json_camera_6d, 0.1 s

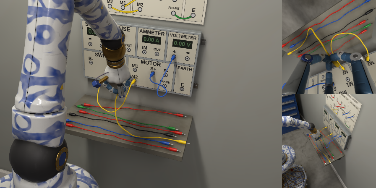R -77 0 995, 4 69 73, -24 -70 67, 0, tips 0 -1 132, 9 6 132, -9 6 132. Base. Camera 1456, 5 -88 -47
{"arm": {"position": [-0.077, 0.000, 0.995], "rotation": [-0.969, 0.202, -0.140, -0.243, -0.699, 0.673], "gripper": 0.000, "thumb": [0.000, -0.001, 0.132], "index": [0.009, 0.006, 0.132], "middle": [-0.009, 0.006, 0.132]}, "base": [0.000, 0.000, 0.000]}

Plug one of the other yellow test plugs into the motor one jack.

{"arm": {"position": [-0.062, -0.022, 1.038], "rotation": [-0.981, 0.185, -0.061, -0.180, -0.743, 0.645], "gripper": 0.000, "thumb": [0.000, 0.003, 0.130], "index": [0.004, 0.002, 0.128], "middle": [-0.003, 0.003, 0.128]}, "base": [0.000, 0.000, 0.000]}
